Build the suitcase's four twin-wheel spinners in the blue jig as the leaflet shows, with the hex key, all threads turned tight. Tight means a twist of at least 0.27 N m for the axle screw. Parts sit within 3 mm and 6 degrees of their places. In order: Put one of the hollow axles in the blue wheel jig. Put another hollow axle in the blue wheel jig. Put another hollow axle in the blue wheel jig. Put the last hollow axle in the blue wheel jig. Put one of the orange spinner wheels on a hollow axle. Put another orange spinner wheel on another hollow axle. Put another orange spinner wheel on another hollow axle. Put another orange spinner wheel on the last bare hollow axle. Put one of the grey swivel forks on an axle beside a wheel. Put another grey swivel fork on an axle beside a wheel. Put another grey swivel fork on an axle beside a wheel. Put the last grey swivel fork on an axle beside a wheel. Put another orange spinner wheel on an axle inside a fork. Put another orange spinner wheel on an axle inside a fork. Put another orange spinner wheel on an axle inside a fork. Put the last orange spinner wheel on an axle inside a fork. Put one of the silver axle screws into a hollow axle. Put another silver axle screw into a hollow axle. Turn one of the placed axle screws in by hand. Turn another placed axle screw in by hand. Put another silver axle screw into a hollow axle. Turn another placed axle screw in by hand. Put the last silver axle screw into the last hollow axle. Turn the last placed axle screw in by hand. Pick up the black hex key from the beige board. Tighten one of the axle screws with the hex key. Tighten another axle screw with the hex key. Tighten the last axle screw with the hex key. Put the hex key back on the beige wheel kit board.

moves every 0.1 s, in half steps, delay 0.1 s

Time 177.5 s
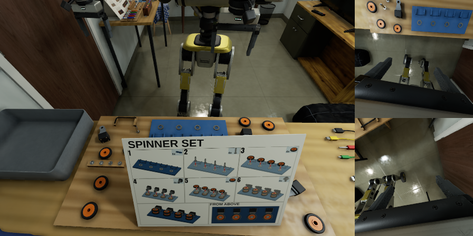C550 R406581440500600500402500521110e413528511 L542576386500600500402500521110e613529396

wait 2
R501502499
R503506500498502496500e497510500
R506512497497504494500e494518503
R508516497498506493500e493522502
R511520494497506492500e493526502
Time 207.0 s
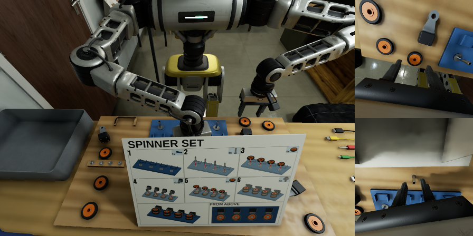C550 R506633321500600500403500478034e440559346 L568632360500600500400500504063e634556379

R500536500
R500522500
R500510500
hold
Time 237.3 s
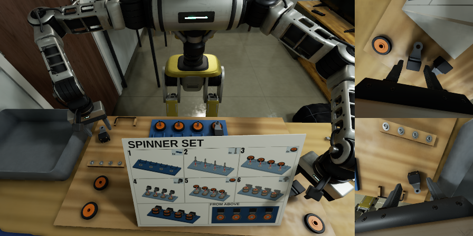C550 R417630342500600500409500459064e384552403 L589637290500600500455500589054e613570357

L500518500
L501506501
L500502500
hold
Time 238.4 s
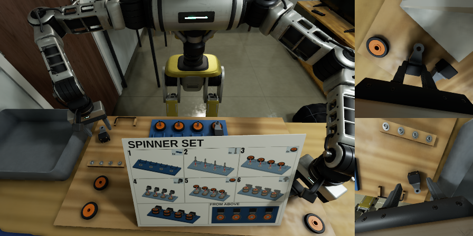C550 R417630342500600500409500459064e384552403 L589640290500600500455500589035e612572357

L501478501
L499462510500504500500
L500452524500512500500
L496454551500528500500
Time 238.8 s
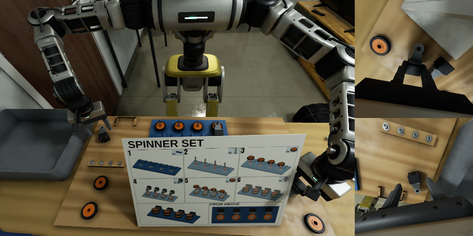C550 R417630342500600500409500459064e384552403 L589636291500600500456500590035e614570358

L496462578501542501500
L494474606501556501500
L492484621501566501500
L479488620501570499500
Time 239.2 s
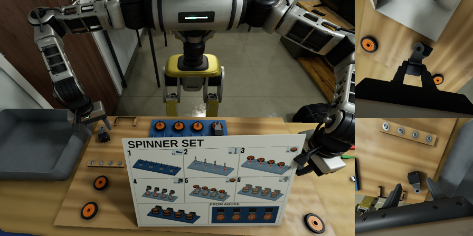C550 R417630342500600500409500459064e384552403 L588628306500600500483500599035e625566368

L460490605503570500500e530482541
L432490579503570500500
L409490554501570501500
L387490537501570501500
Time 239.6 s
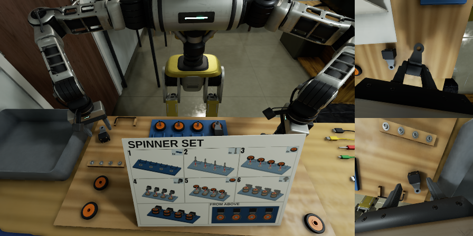C550 R417630342500600500409500459064e384553403 L580625328500600500534500594035e632563377

L375490526500570500500
L371488519500570500500
L371488519500570500500e409510416
L371490519501570501500e404504422
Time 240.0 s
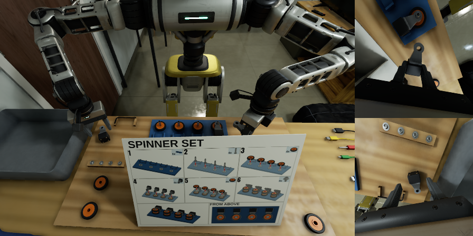C550 R417630342500600500409499459064e384553403 L554623334500600500576500565035e620567362

L372490520501568501500
L379496519500564500500
L392504517499558501500
L420514513499542501500
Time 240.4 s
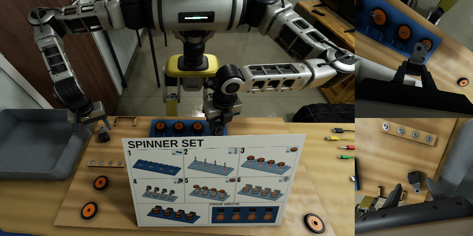C550 R417630342500600500409499459064e384553403 L530621338501600501597499526035e598569347

L449524508499528501500
L475526504501514501500
L490522502
L500512500
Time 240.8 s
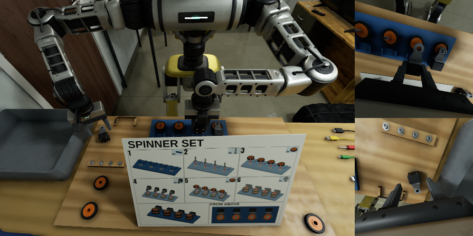C550 R417630342500600500409499459064e384553403 L515625340501600500600499497035e586571344

hold
hold
L500500500
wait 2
R500502500500500500490
R501506499 L500502500
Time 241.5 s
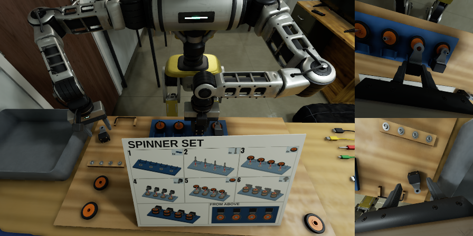C550 R417630342500600500409500459064e384553403 L515627340500600500600500497035e586572344

R500514497 L499506499499502501500
R500522497 L499512499
R500530497 L500520500
R500534497501500499500 L500526500
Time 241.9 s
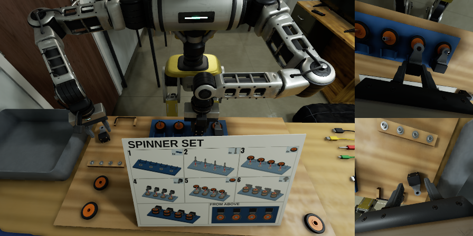C550 R417633342500600500409500459054e384553401 L514628340500600500600500496035e587573344

R499532499 L500532500
R500526500 L501540499
R500516500 L500526500
R500508500 L501514501499500499500
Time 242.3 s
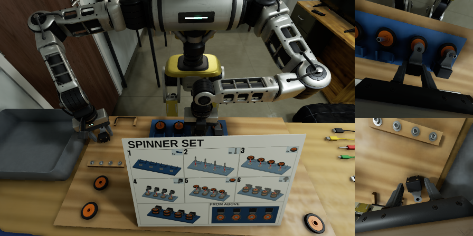C550 R417639341500600500409501459054e385554399 L514635340500600500600500496035e586576345

R500504500 L500506500
hold
hold
hold
L500500500
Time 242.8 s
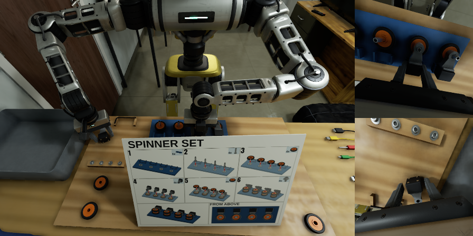C550 R417640341500600500409500459054e385555398 L514636340500600499600500496035e586576345

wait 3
R500500500500500500460 L500500500500500500519
R500500500500500500460
R500500500500500500460
R500500500500500500490
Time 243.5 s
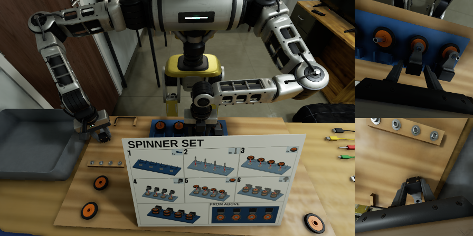C550 R417640341500600500409500459035e385555399 L514636340500600499600500496054e586576345

R503498500500500500490
R511496500500502500490 L500496500
R527492500500506500500 L500486500
R545486501501510501500 L500468500
R567480502501514501500 L507454498501496501500
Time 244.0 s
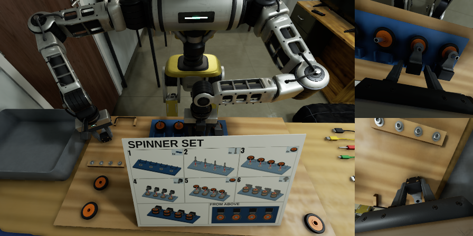C550 R419640341500600500408500461035e385555398 L514635340500600499600500496054e586576345

R586474501500520500500 L521446495501488501500
R600472500500522500500 L542452493502476504500
R605470502500524500500e527494435 L572472487502460507500
R606468500500524500500 L596490482502448510500
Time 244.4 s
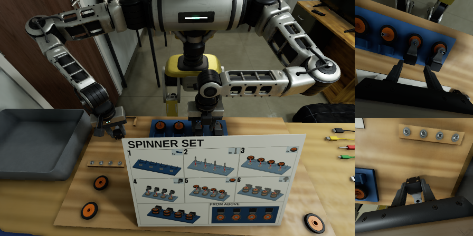C550 R436635341500600500404500473035e388555389 L519625339499600500600501505054e592571345

R606468500499526499500 L612504479503438511500
R603472503501524499500 L621512478508432512500
R596478502501522499500 L625514477508432512500
R584484501500520500500e551498439 L624514475509432511500
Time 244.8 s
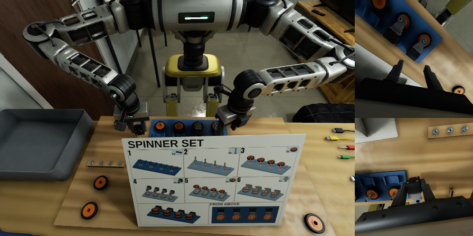C550 R459628342500600500400500491035e397554374 L542625335490600500588508547054e615571359

R565492500500516500500e545496452 L618514470510432512500
R544500500500510500500 L605514458513432512500
R524506500499506499500 L584514436515432511500
R508508500 L562514418515436511500
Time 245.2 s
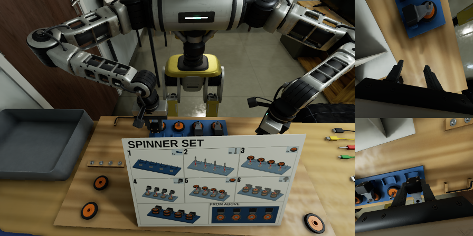C550 R473626342499600500400499502035e407554363 L566628329481598501553510584054e631567376

L540512409515442511500
R500502500 L525510417512454508500e473506461
R500500500 L512506440509468505500
L504504466506482503500
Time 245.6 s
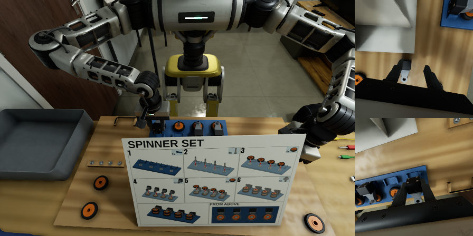C550 R474627342500600500400500504035e407555362 L576630313473596501516503599054e628569372

L502502486
L501500496
hold
hold
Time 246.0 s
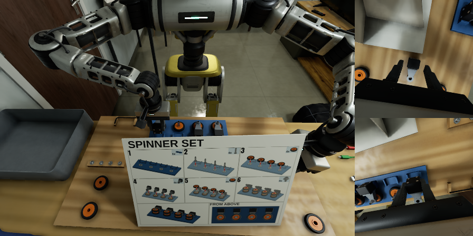C550 R474627342500600500400500503035e407555362 L577631306471596502504499600054e626569369

hold
R499502499 L499502501
R500504497501500499500 L496508502499498501500
R500510497 L493514502
R500518500 L496524502
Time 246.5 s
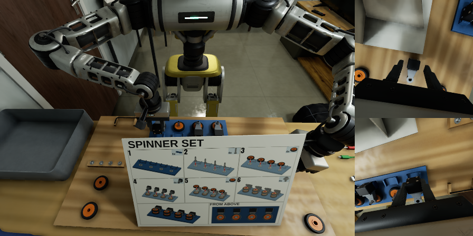C550 R474628342500600500400500503035e407555362 L577631306471596501504500600054e626569369

R500526500 L497532500
R500532500 L497534500
R500532500 L497530500
R500524500 L500520500
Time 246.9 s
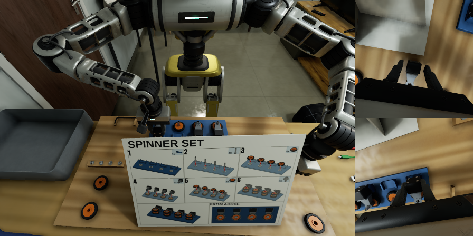C550 R474634342500600500400500503035e408558362 L576638306470596501504500600054e625572369

R500516500 L501512501
hold
hold
hold
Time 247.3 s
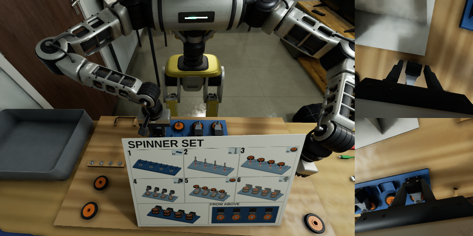C550 R474636342501600500400501503035e408560362 L576640307471596501504500600054e624573369

R500502500500500500529 L501500499499500499460
L501500499499500499460
L500500500500500500464
hold
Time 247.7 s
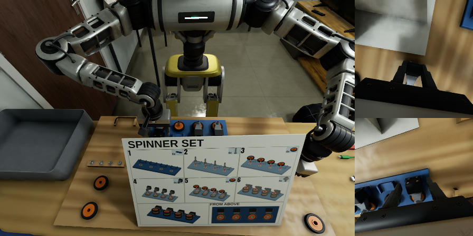C550 R474637342500600500400500503064e408560362 L576640306471596500504501600035e624573369

L500496503500502500500
R500498500 L502490504497504500500
R500494500 L506482514493516499500
R500490500 L512476528489534498500
R500484500 L517476546481556496500
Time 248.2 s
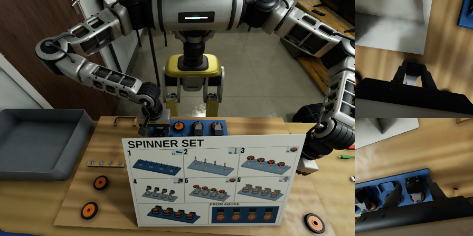C550 R474636342501600500400501503064e408560362 L576638308471596500509503600035e626572371

R500476500 L524478560474574495500
R500470500 L524482568471586493500
R497466497 L517482567470590491500
R493464493 L498484558471592490500
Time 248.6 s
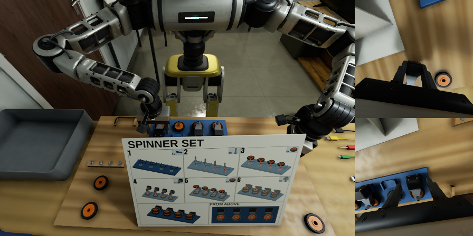C550 R474631342501600500400501503064e408557362 L581634320474597496556518581035e634567381

R485466486 L473484543473592488500
R478474480 L449484529473594488500
R469484471e486480512 L431486518474594487500
R462492465e486486512 L423486513475594485500e478508456
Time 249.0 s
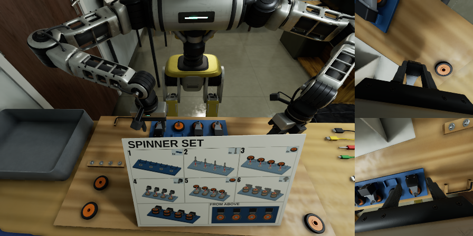C550 R471624339501600500400501503064e405554364 L576630330478597492595523522035e636564386

R455500458 L420484510477592484500
R450508454 L418482509478592485500
R447512451 L418486512480594484500
R447510448 L418486512478594482500
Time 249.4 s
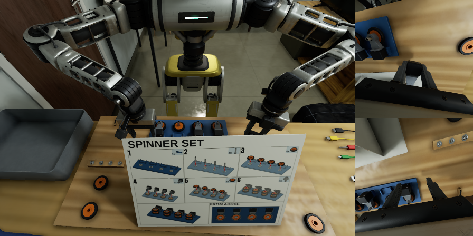C550 R462624330501600500400501503064e402553367 L559627332483598488588510453035e631567375

R446510447 L418484512479592481500
R444512448 L420484510481592480500
R446512450 L418484509482594478500e431492430
R446512450499502501500 L418484512482594478500
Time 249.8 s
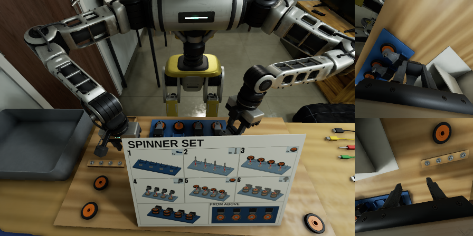C550 R451627319501600500400501503064e401554369 L542624334487598484537490408035e619569362

R447512448 L420484510484592477500
R446512450 L420484510485592475500
R446510450500500500500 L420484510486592474500
R450510454 L418484512488592472500
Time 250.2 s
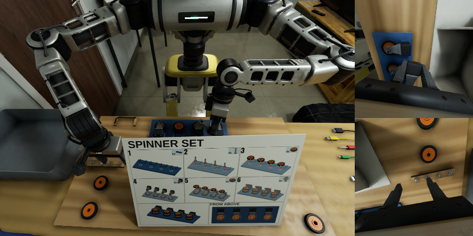C550 R439629308500600500400500504064e402556367 L525621336492597479467477408035e601566348

R457508458e518500481 L418484512488592472500
R463508466 L420484510490592472500
R469504471 L423486510492590471500
R478504480 L431496510492580473500
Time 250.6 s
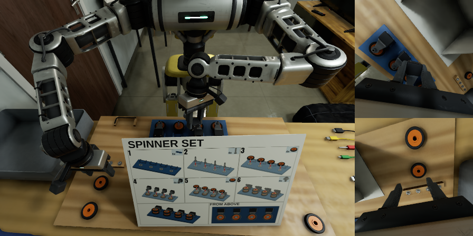C550 R430631299501600501400501504064e406556364 L507617339497597474413484452035e580560340

R488502486 L444514508493564478500
R493502493 L463530504497544486500
L482544502498524493500
L493544502499510499500
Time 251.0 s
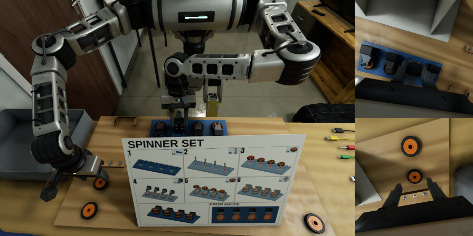C550 R426632296500600500400500504064e407557363 L495620340500596471400500499035e565557339

L497532500
L499518501
hold
hold
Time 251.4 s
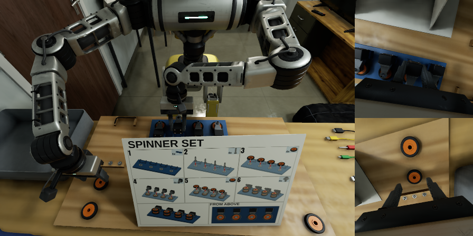C550 R426632296500600500400500504064e407557363 L494627340499596471400500503035e563560339

hold
L500500500501500499500
hold
hold
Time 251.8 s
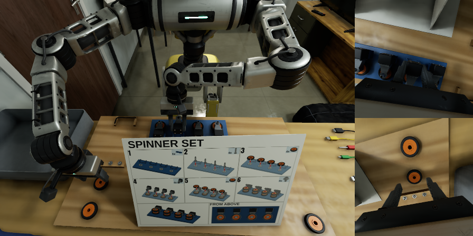C550 R426632296500600500400500504064e407557363 L494627340500596471400501503035e563560339

hold
R500504500
R500508500 L500500497
R500518500 L500504497499498501500
R499526499 L501510499
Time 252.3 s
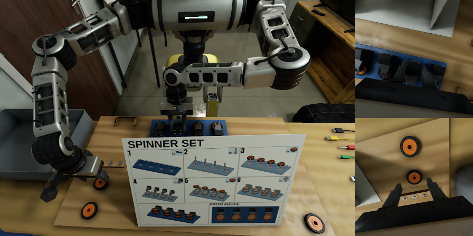C550 R426633296500600500400500504064e407558363 L494627340500596471400501503035e563560339

R499534499 L500520500
R500538500499500501500 L500526500
R500536500 L500532500
R499528501 L500532500
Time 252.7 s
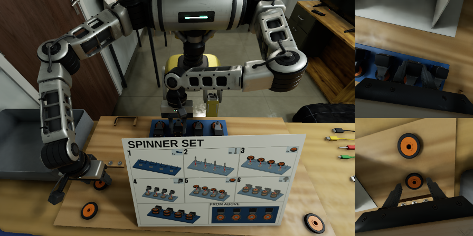C550 R426640296500600500400500504064e409561362 L494632340500596471400500502035e563562340

R500516500 L500524500
R500508500 L500514500
R500504500 L500506500
hold
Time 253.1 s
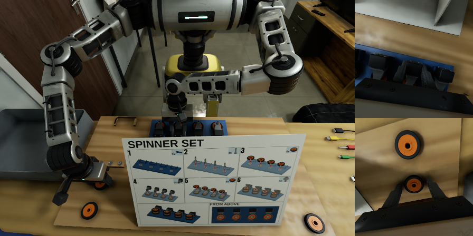C550 R426644296500600500400500504064e409563362 L494636340500596471400500502035e562565340

hold
hold
R500500500500500500460 L500500500500500500529
R500500500500500500460
R500500500500500500460
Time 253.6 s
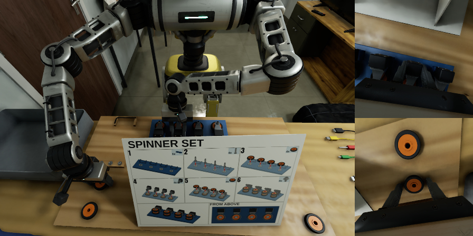C550 R426644296500600500400500504063e410563362 L494636340500596471400500502035e562565340

R500500500500500500490
R500496500500500500490 L500498500
R500488500500500500490 L500494500
R504478504 L500484500
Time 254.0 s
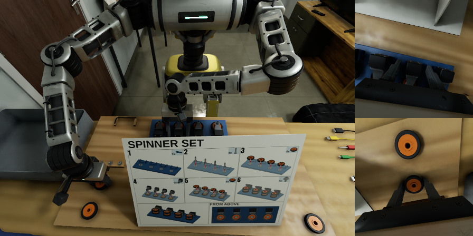C550 R426643296500600500400500504050e409563362 L494636340500596471400500502064e562565340

R513470515 L500468500
R524466530 L506454500
R539464547e471472522 L520446499
R553470563e471472525 L542454498503500500500
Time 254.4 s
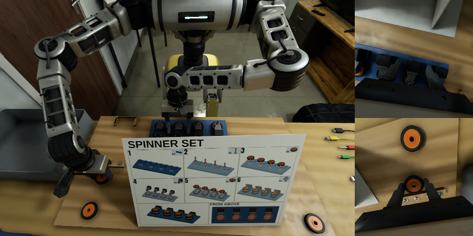C550 R429637300500600499400500504050e406560364 L495628340500596471400500502064e563562339

R565476577 L568470495506500500500
R570480584 L593488494508500500500
R571482585 L610504493510500498500
R573482586 L620512494510500498500
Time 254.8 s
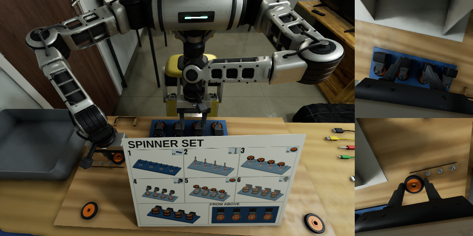C550 R443632317499600499400499504050e400556370 L511623339499597475400500502064e578557339

R573484586 L623514494511500500500
R573484586e505492494 L623514494511500500500
R573482586 L624514492510500498500
R571484582 L624514492510502498500
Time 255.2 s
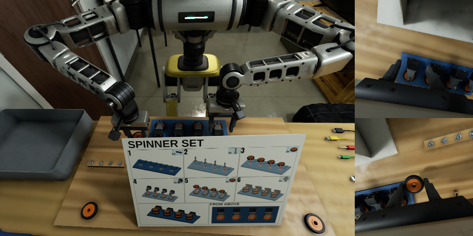C550 R459628335499600499400499504050e399554371 L537626338500598482400500503064e605556348

R567490578 L624512492510500498500
R556496569 L626514494511500500500
R544502552 L624514492510500498500
R530506533 L623512494510500498500
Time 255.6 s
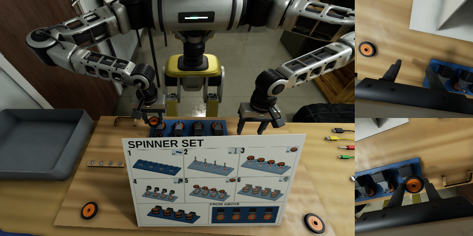C550 R470626349499600499400499504050e403555367 L561628336500599489400500503064e626554366

R515510516 L623512494510500498500
R505510507 L616512493508500500500
L602512493508502500500
L578508496507502498500
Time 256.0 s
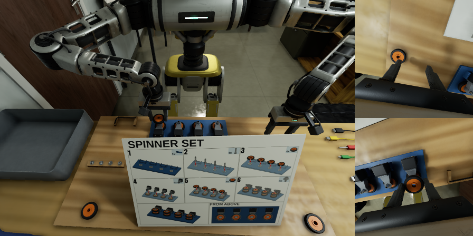C550 R475628354500600500400500504050e405557365 L589631335500600497400500503064e637554384

L552504497504500498500
L528502499
L511502500
hold
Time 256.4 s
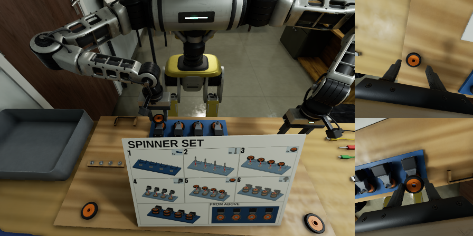C550 R475628354500600500400500504050e405557365 L599632334500600499400500504064e639554390

hold
L500506500
R501502499 L500512500501500499500
R501508499 L499526501
R500514500 L499538501e495502485
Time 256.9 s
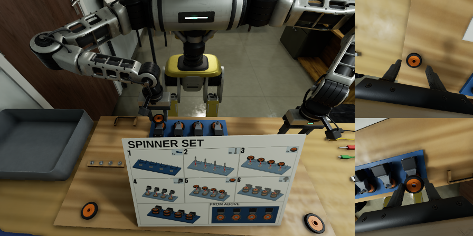C550 R475628354500600500400500504050e405557365 L599634334500600500400500504064e639554389

R500518500e503502497 L500542500
R500522500 L500536500
R500518500 L501526501
R500512500 L500514500
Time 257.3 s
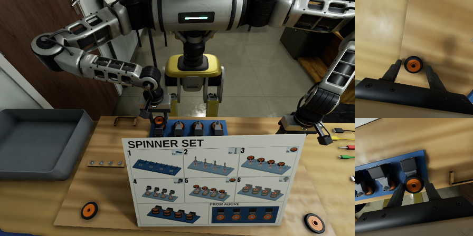C550 R475632354500600500400500504050e406558364 L599642335501600500400501504064e638555386

R500506500
hold
hold
R500500500500500500515 L500500500501500501460
